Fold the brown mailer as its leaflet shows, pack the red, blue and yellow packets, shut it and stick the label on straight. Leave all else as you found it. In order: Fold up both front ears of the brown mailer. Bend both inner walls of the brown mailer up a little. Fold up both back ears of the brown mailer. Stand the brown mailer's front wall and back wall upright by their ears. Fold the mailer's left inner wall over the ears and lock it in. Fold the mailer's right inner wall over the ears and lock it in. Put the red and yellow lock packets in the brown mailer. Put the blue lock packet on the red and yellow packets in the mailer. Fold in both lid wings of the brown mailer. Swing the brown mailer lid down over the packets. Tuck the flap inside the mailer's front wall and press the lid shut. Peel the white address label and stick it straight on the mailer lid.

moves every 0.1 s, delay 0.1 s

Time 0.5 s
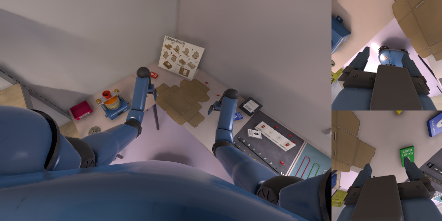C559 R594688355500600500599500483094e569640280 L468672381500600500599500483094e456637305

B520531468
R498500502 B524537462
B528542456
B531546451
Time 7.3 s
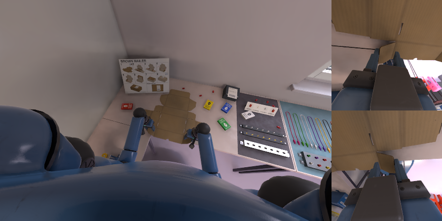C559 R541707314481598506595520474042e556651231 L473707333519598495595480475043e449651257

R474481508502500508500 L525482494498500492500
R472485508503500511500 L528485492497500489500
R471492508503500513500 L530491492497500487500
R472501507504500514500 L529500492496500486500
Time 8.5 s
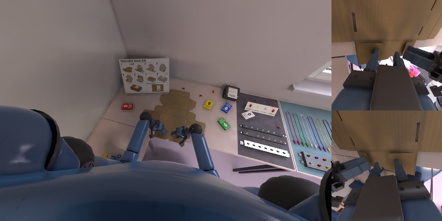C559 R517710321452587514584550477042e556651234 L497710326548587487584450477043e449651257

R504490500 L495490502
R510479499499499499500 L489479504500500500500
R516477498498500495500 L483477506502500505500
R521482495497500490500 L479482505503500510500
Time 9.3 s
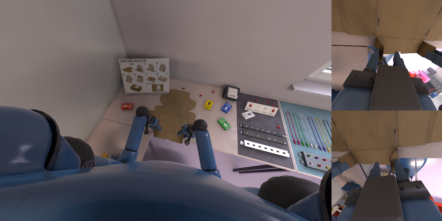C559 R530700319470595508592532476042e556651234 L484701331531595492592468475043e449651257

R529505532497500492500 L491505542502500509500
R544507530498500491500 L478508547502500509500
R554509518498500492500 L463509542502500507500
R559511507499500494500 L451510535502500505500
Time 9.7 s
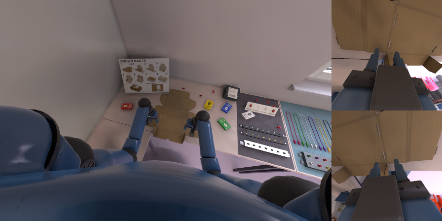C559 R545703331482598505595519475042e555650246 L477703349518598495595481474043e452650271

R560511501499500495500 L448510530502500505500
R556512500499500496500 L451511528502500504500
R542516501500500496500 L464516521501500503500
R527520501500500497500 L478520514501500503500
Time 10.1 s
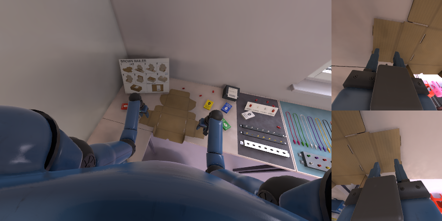C559 R570708332488599503596513474042e558650253 L456708363512599497596487474043e450647284

R512519501 L490518507
R503513500 L498514501
R499506499 L501507499
hold
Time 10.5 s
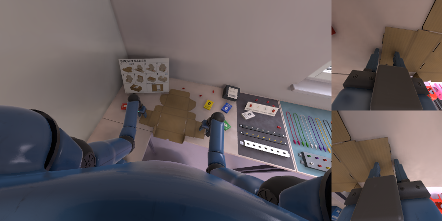C559 R574715332489599503596511474042e560649254 L452715365510599497596490474042e448646287

R499500500
hold
hold
hold
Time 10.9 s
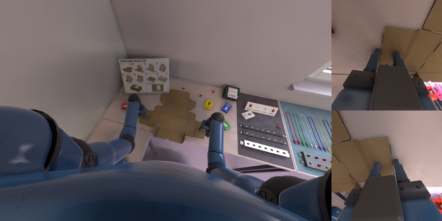C559 R574715332490599503596511474042e560649254 L453715365510599498596490474043e448646287

R497500501 L503500499
R493500501 L506500498
R493500501 L506500498
R496500501 L504499499
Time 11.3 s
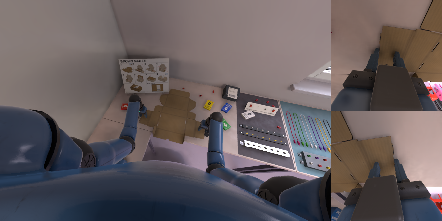C559 R572715333490599503596510474042e559649254 L454715364510599498596490474043e449646287

R496497501501500503500 L503497499499500497500
R496494501502500506500 L503494499498500494500
R496490501502500508500 L504490498498500492500
R496487501502499508500 L505487498498500492500
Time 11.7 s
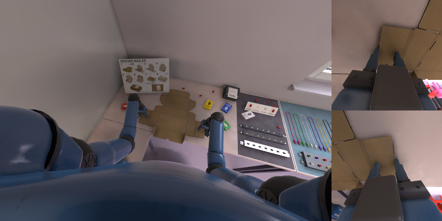C559 R572714333486599504595515474043e559649253 L454713364514599497596486475044e448646287

R494485501 L507486497
R492485502501500503500 L508486497499500497500
R490486503 L510487497
R490489502 L509490497
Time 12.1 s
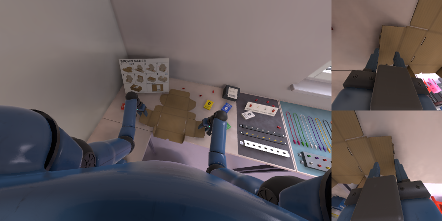C559 R571707333481598505595519475043e560649254 L456707364519598496595481475044e448646287

R498500500 L502500499
R507512498 L493512501
R512517497 L488517503
R512516497 L487517503
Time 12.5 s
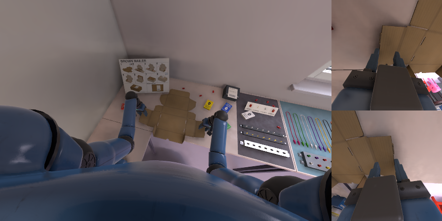C559 R572708333480598505595520475042e560649253 L455708364519598495595480475043e448646287

R507514498 L493514501
R500512499 L500511499
R492507501 L508506498
R487501503 L512501497
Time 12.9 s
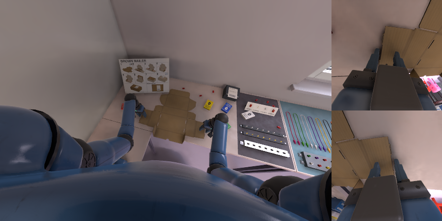C559 R574714332480598505594521475042e561649254 L453714365520598495595479475043e447645289

R488491503 L512491496
R487482503 L513483495
R483479504 L517481494
R478481505 L522483493
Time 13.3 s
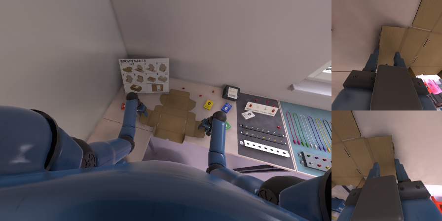C559 R571709333483598505595518474045e560650254 L456708364517598496595482475045e448646287

R473485507501500506507 L527486492498501494500
R474486508501500508500 L527487493497500492500
R473486508502500510510 L528487493497500489500
R473490507503500511500 L527490492497500488500
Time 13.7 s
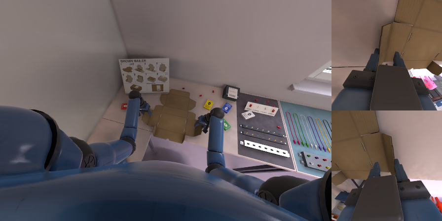C559 R561701336475597506593526475042e559649254 L466701361524597494594475475043e450646285

R480495504503500508500 L520494494498500491500
R490498502501500504489 L510498497
R506502498499500498500 L494502501500500502500
R520505495498500493500 L480506505501500507500
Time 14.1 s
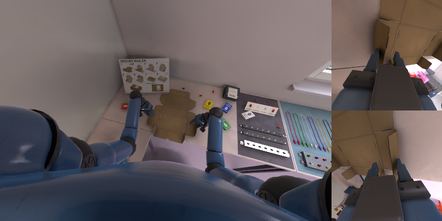C559 R554700338467594509591534476053e558649254 L472699360533594492591466476043e450646285

R526510493498500490500 L474510507502500510500
R526513493498500490500 L473512507503500510500
R526506493498500494500 L473506507502500506500
R525496496 L477496508
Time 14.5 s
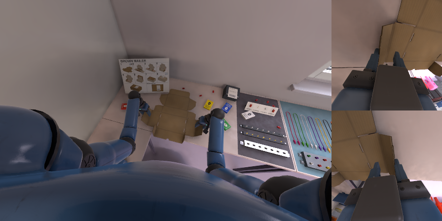C559 R565704335479598506594522475042e559649253 L461704362521598494594478475043e449646285

R516489510 L491489517
R507487526500500499500 L507487527500500501500
R498491542499500497500 L523491536501500503500
R491498552498500494500 L534498541502500506500
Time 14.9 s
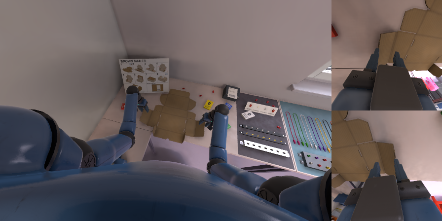C559 R571699342481598505595520475042e561648260 L460699372519598495595480475043e449643293

R484511550498500493500 L538511535502500507500
R480523540499500494500 L537523525502500506500
R483530523 L526529511
R488530508 L514529502501500501500
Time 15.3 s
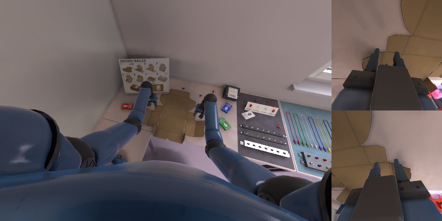C559 R563706361489599502596511474042e561641279 L476706384510599497596489474043e456635307

R493524501 L506524498
R497515499 L503516498
R499507500 L501508499
R500503500500500499500
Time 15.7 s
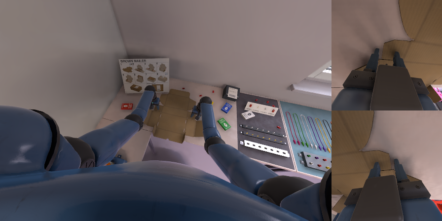C559 R561715362489599503596511474042e560639283 L479715384510599497596490474043e459632311

hold
hold
R495500503 L505500500
R490500505 L511500499
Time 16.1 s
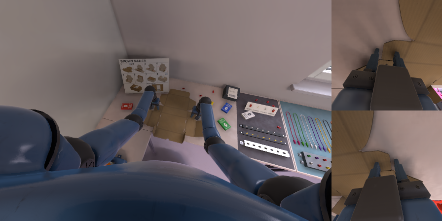C559 R561715362490600502596510474042e560639283 L479715384510599498596490474043e459632311

R490500504 L510500499
R494499502500500501500 L506499499
R495497501501500504500 L505497499499500496500
R495493501502500507500 L505494499498500493500
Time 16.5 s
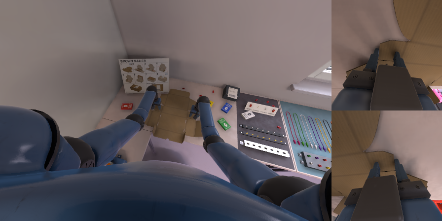C559 R559715364490600502596510474043e558638285 L481715384509600498596490474044e460632311

R494487501502500508500 L505488498498500492500
R493482501502500508500 L507482497498500492500
R489480502 L511480496
R488483502 L512483496
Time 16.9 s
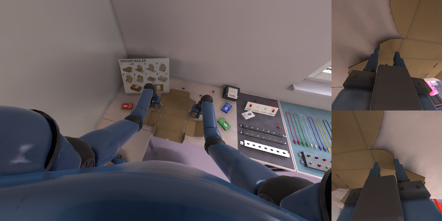C559 R558709364482598505595519474043e560639283 L482709384518598496595481475044e458633311

R496496501 L504496498
R505510498 L494510501
R511516497 L489517503
R512516496 L488516503
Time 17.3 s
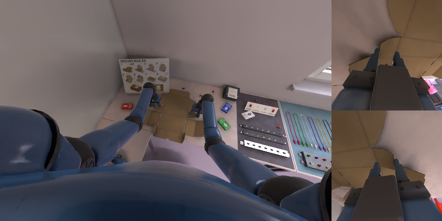C559 R558709364481598505595520474042e560639283 L482708384519598495595480475043e458633310

R507513497501500501500 L493513501
R500510499 L500510499
R493506501 L508506497
R488501504 L512501497
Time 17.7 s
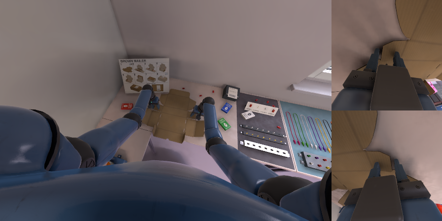C559 R560714363480598506594521474042e561639283 L480714385520598495595479475043e457631313

R488492503 L511492497
R488483503 L512484497
R485480504 L515481495
R481482505 L518482494499501498500
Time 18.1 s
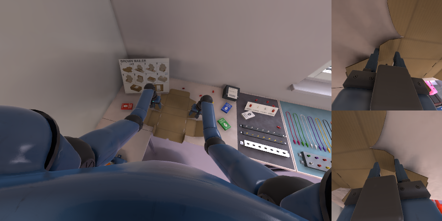C559 R556709365481598506595520474043e560639283 L484709384519598496595481475043e459632311

R478483506501500504500 L521483494498500495500
R475482507502500508500 L526482494498500492500
R472485507503500511500 L529486492497500489500
R470491507503500513500 L530491492497500487500
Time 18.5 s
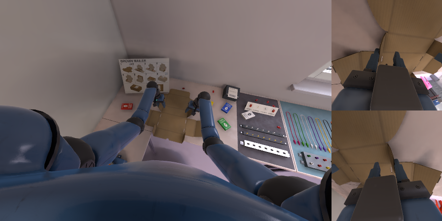C559 R546702367473596507593528475042e558639283 L494702381527596493593472475043e461634308

R471500507504500514500 L529500492497500486500
R474508507504500514500 L526508493496500486500
R478516506503500510500 L522516494497500490500
R482521505502500506500 L518521496499500494500
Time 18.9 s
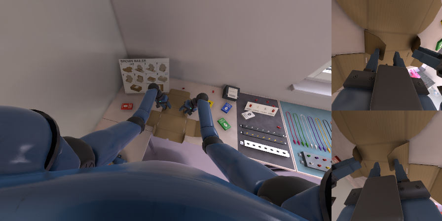C559 R534703370455589512585546477042e557639284 L506703378545588488585453477043e461633309

R488519503 L511519497499500497500
R494513501500500501500 L505513498
R498506500 L502506499
hold
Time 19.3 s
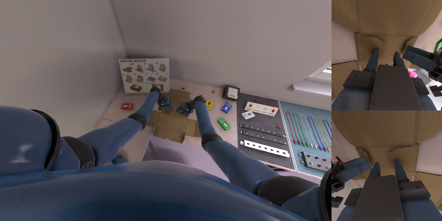C559 R529710372452587513584550477042e556637287 L510710377548587487584450478043e463631312

hold
R505490499 L496490502
R511479498 L491479504500501501500
R518477497499501495500 L484477506502501505500
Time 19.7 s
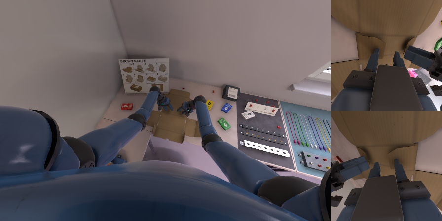C559 R531707371452587513584550477042e556637286 L509707377548587487584450477042e463631311

R522482494497501490500 L479482505503500510500
R524489492496500488500 L475489506503500512500
R525496493496500487486 L474496505504500514486
R519504497493499487500 L477502496507500517500
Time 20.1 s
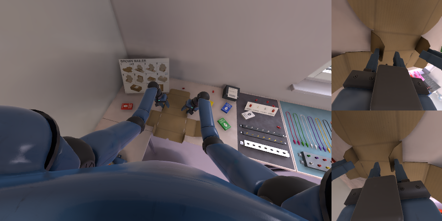C559 R541701369465593510590536475042e557639284 L499701380535593491590464475043e461633309

R510509500490498488500 L482506483511499519500
R507510501489499488500 L483507474514498518500
R506510500489499488500 L484505470517498515500
R506509500490499489500 L485503463519499506500
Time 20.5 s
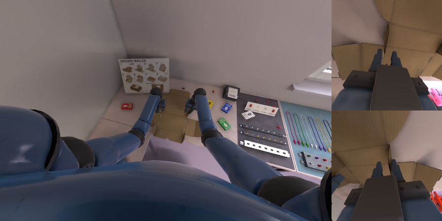C559 R546705368483598495595515473028e556634291 L491703372509599509596494473029e461642294

R506508501491499490500 L486502456521500498500
R503504500494499493500 L487504453524500494500
L487506452526500493500
R500500499 L487508451526500492500
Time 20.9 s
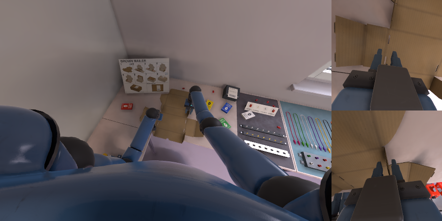C559 R548707369495598483596500473028e553624302 L485704353511591541596501474029e451651260

R501500499500500500500 L488510452526500492500
L489510459523500494500
R500500501500500500472 L491508468518501495471
L496505481510501496500
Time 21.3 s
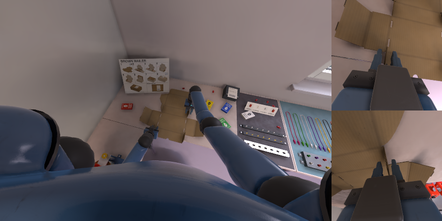C559 R548707369495599483596500473028e553624303 L480708335518569570597501474029e434645228

L499503493
L501501499501500500500
hold
hold
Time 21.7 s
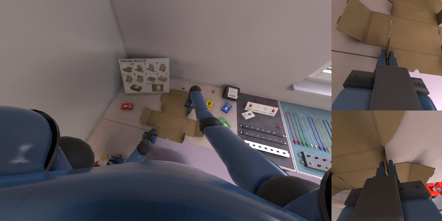C559 R548707369495598483596500473007e553624303 L479709331521564574596500473007e430642223

L499500500499500500500
R500499499504500499500 L499498502494499502500
R499497497509500497500 L500497504487499504500
R499496496512500496500 L502496504483500504500
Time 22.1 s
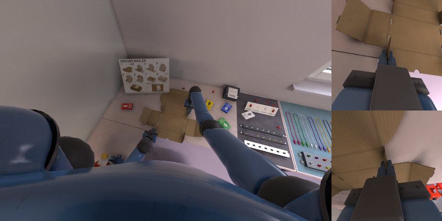C559 R548707368496599487596500473006e553626301 L479708332519569570597500474006e431643223

R499497496513500497500 L502496505483500504500
R499497496512500497500 L502496505483500505500
R499497496512500497500 L502497506483500505500
R498497496513500497500 L502497506482500504500
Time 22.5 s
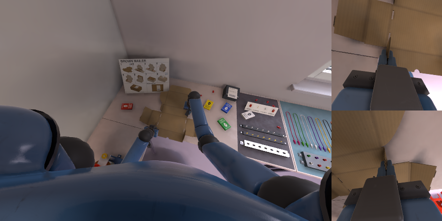C559 R547706367502600506596500473006e552638285 L480706334514586550596500473006e437646231

R498497495513499497500 L501497506482499504500
R498498495512499497500 L501498506483499505500
R499498495512500497500 L502499507483500505500
R499498495513500497500 L502499507482500505500
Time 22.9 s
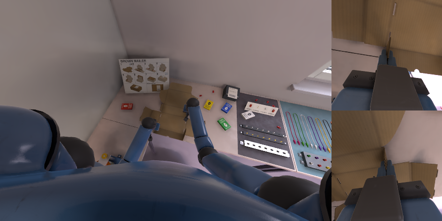C559 R547704365507597525596500473006e552644272 L480705336507596526596500473006e444650245

R498498495513499497500 L502500507482499505500
R498498495513499497500 L502500507483499505500
R498499495512500497500 L502501507483499505500
R498499495512500496500 L502501507483499505500
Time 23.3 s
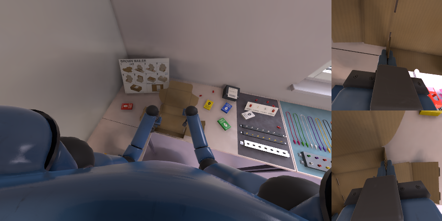C559 R546704362512590543596500473006e552648260 L481705339500600500596500473006e452651263

R498499495512499497500 L501502507483499505522
R498500496509499498500 L501502505489499503500
L500501502
L500501500
